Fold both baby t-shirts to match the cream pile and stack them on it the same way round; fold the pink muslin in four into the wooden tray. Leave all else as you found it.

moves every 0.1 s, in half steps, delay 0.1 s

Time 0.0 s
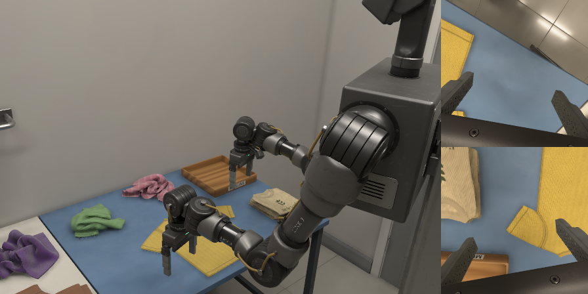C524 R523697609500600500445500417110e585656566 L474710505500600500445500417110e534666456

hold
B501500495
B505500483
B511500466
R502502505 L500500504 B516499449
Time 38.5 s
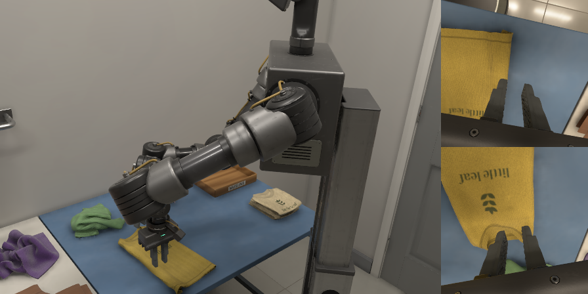C524 R436711553485599498444489418022e500655590 L458713507501600501421501438022e455621451

Re459470531
Re460470533
Re460468533
Re460466533
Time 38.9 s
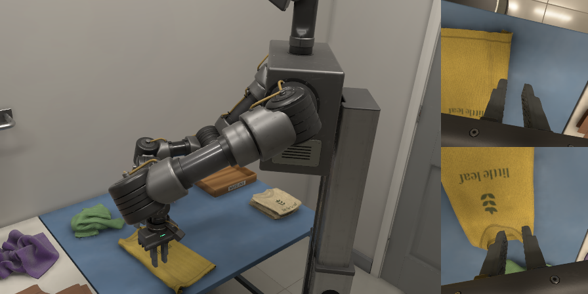C524 R436711553485599498444489418022e492649596 L458713507501600501421501438022e455621451

Re461464532
R500498500498500499500e462460530
Re463458528
Re462456525
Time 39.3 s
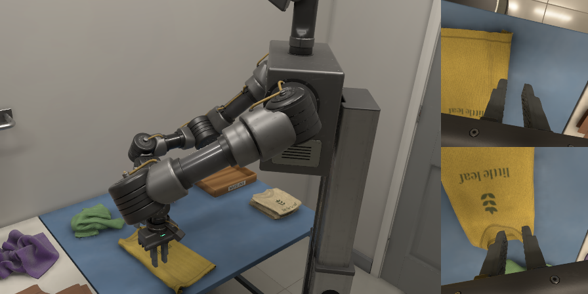C524 R436711553485599497444489418022e484641603 L458713507501600501421501438022e455620451

Re463454519
R500500500e464452517
R508500502500494500512e474462516 L497500505501506498512
R523502507501484498500e487480520 L495502513503518499500
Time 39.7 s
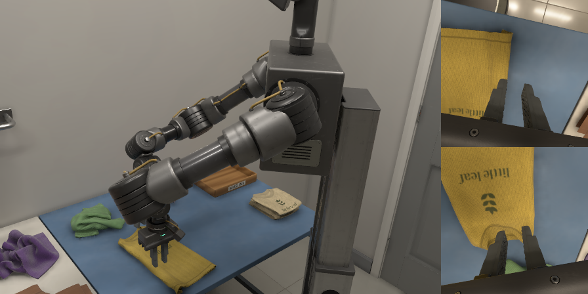C524 R436711553485599497444489418022e477633606 L458713507501600501421501439022e455620451

R535504511502474496500e500494527 L489502521503528499500
R543506513502470496500e506502528 L490504524503532499500
R544506511501468498500 L489502526504532497500
R545506512501466498500 L489504526505534498500
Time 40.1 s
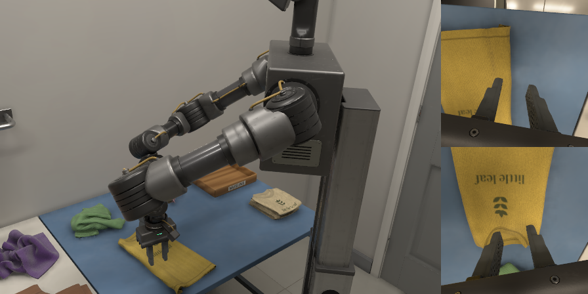C524 R443712555487599496459491409034e478633612 L456714511503600502411503454034e454620455

R544506511502464496500 L486504527505536498500
R544506511502466496500 L486504527504536500500
R542508510501466498500e506500523 L485502528504536500500
R542508510503464499500e499490524 L488504528504536500500
